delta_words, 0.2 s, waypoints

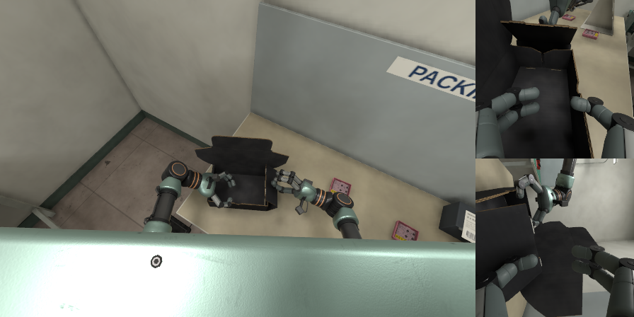R 125 669 272, -92 -3 40, 3 -100 -1, 47, tips 0 -33 131, 12 31 131, -12 31 131. L -18 752 250, 82 57 -8, -8 -2 -100, 42, tips 0 30 129, 12 -29 130, -12 -29 131. Base. Head 2 62. Camera 1629, 0 88 47, 100 0 0

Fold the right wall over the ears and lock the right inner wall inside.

R left 18 up 2 away 3 tipaway 0 open 1t500499500i500500500m500500500 L left 1 down 7 near 2 tipaway 1 open 1t500501502i500500500m500499500 B500500500
